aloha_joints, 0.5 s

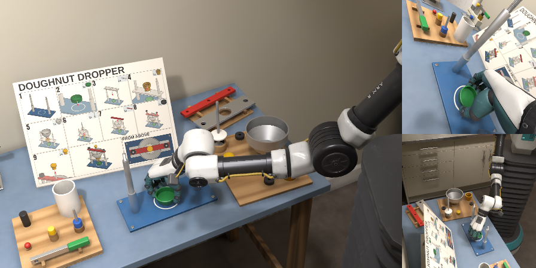R joints 26 0 58 -18 -51 29, 589 -268 27, 0 0 -100, 92 -38 0, 49, tips 15 14 124, 21 78 125, 4 80 125, -13 73 121, -27 74 109. Torso joints 452. Base. Camera 396 665 1000, 7 -77 -63, -100 -5 -5
[0.462, -0.002, 1.020, -0.307, -0.894, 0.514, 0.52, 0.015, 0.014, 0.124, 0.021, 0.078, 0.125, 0.004, 0.080, 0.125, -0.013, 0.073, 0.121, -0.027, 0.074, 0.109, 0.452, 0.000, 0.000, 0.000]

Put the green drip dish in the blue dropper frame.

[0.463, -0.001, 1.011, -0.308, -0.886, 0.516, 0.36, 0.015, 0.022, 0.124, 0.021, 0.074, 0.125, 0.004, 0.076, 0.125, -0.013, 0.073, 0.121, -0.027, 0.074, 0.109, 0.452, 0.000, 0.000, 0.000]
